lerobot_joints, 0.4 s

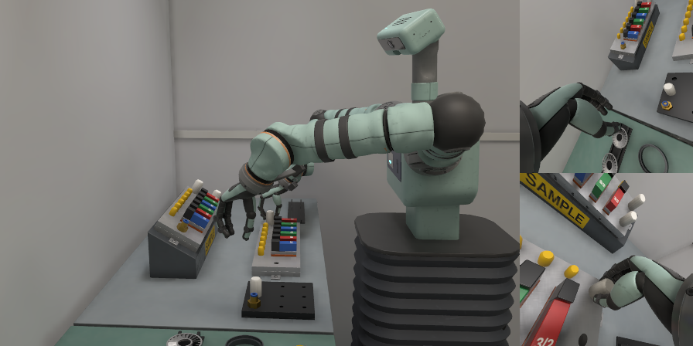R joints 65 66 -83 129 62 -97 136, 418 -220 53, 0 0 -100, 95 -31 0, 19, tips 11 24 104, 18 56 105, 3 54 105. L joints 90 105 -93 108 128 -49 -5, 451 398 219, 0 0 -100, -86 51 0, 25, tips 13 -21 105, 18 -58 105, 3 -58 105. Torso joints 310. Base. Camera 344 1320 549, 7 -97 -22, -100 -7 0
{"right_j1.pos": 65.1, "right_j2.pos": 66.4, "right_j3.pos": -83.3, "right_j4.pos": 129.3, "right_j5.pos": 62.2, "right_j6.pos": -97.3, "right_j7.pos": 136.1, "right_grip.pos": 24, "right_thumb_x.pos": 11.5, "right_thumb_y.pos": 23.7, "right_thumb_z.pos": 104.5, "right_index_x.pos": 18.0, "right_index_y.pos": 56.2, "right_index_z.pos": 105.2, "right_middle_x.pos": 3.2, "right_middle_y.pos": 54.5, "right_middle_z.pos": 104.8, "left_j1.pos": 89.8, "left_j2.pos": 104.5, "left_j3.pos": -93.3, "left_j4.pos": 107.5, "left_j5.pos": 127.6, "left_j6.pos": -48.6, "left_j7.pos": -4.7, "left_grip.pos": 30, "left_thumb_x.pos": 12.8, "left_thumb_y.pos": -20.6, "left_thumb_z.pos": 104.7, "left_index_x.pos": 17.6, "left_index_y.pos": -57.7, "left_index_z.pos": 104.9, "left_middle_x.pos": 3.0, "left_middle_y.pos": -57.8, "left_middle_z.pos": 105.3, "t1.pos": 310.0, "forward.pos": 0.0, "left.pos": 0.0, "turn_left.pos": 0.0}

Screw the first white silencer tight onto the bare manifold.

{"right_j1.pos": 64.0, "right_j2.pos": 72.1, "right_j3.pos": -83.6, "right_j4.pos": 130.1, "right_j5.pos": 52.8, "right_j6.pos": -78.5, "right_j7.pos": 113.7, "right_grip.pos": 30, "right_thumb_x.pos": 11.0, "right_thumb_y.pos": 20.6, "right_thumb_z.pos": 104.6, "right_index_x.pos": 18.0, "right_index_y.pos": 59.5, "right_index_z.pos": 105.3, "right_middle_x.pos": 2.9, "right_middle_y.pos": 57.8, "right_middle_z.pos": 105.1, "left_j1.pos": 89.9, "left_j2.pos": 104.7, "left_j3.pos": -93.2, "left_j4.pos": 107.7, "left_j5.pos": 127.6, "left_j6.pos": -48.7, "left_j7.pos": -4.6, "left_grip.pos": 31, "left_thumb_x.pos": 13.1, "left_thumb_y.pos": -20.5, "left_thumb_z.pos": 103.9, "left_index_x.pos": 17.6, "left_index_y.pos": -57.6, "left_index_z.pos": 104.9, "left_middle_x.pos": 3.0, "left_middle_y.pos": -58.6, "left_middle_z.pos": 105.3, "t1.pos": 309.5, "forward.pos": 0.1, "left.pos": -0.1, "turn_left.pos": 0.0}
